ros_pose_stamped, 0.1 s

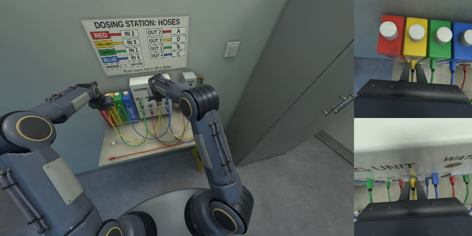R 688 -54 208, 50 0 -87, 1 -100 0, 16. L 688 256 208, 49 0 -87, -1 -100 0, 16. Base. Camera 49 -19 706, 66 -17 -73, -25 -97 0
right_pose: {position: {x: 0.6882, y: -0.0540, z: 0.2084}, orientation: {x: -0.967, y: -0.004, z: -0.256, w: 0.000}}
right_gripper: {position: 0.0158}
left_pose: {position: {x: 0.6881, y: 0.2561, z: 0.2076}, orientation: {x: 0.968, y: -0.003, z: 0.252, w: 0.002}}
left_gripper: {position: 0.0158}
base: {forward: 0.0000, left: 0.0000, turn_left: 0.000}

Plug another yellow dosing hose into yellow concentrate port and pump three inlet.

right_pose: {position: {x: 0.6959, y: -0.0534, z: 0.2079}, orientation: {x: -0.966, y: -0.005, z: -0.260, w: 0.002}}
right_gripper: {position: 0.0000}
left_pose: {position: {x: 0.6965, y: 0.2555, z: 0.2079}, orientation: {x: 0.967, y: -0.003, z: 0.255, w: 0.002}}
left_gripper: {position: 0.0003}
base: {forward: -0.0001, left: 0.0000, turn_left: 0.000}
